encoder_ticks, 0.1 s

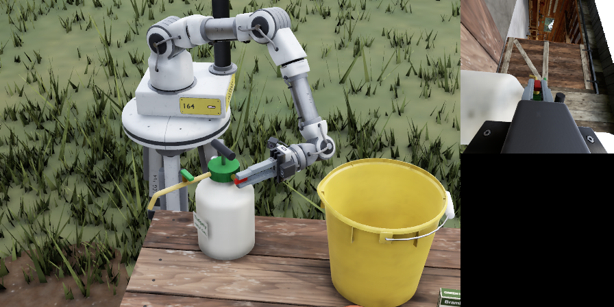R joints -65 67 -14 82 -68 88 56, 494 268 932, 65 -76 0, 0 0 100, 14. Torso joints 275. Camera 1863 456 1888, -83 -13 -54, -14 99 -3
1313,2813,1885,2983,1278,3054,2689,14,275

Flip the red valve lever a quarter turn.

1312,2814,1884,2983,1276,3057,2689,10,276
